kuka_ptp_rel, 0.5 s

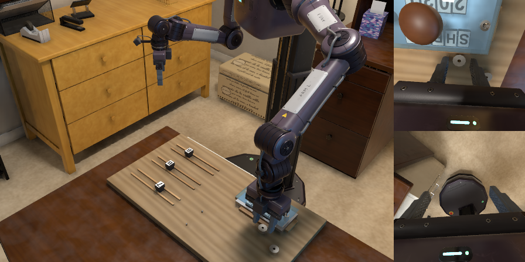R joints -2 0 -12 114 -2 -112 33, 417 -146 892, 0 0 -100, -34 -94 0, 110. L joints 57 81 -90 66 -58 8 103, 353 625 815, 0 0 -100, -43 90 0, 40. Torso joints 782. Base. Camera 778 1218 1656, -28 -75 -60, -94 35 1

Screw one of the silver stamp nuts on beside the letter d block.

R: PTP_REL {A1 -0.09, A2 0.01, A3 0.03, A4 0.11, A5 0.00, A6 0.01, A7 -0.02}
L: PTP_REL {A1 -1.89, A2 -2.13, A3 -0.66, A4 -2.59, A5 2.31, A6 0.97, A7 -0.43}
L: GRIP(15.5)
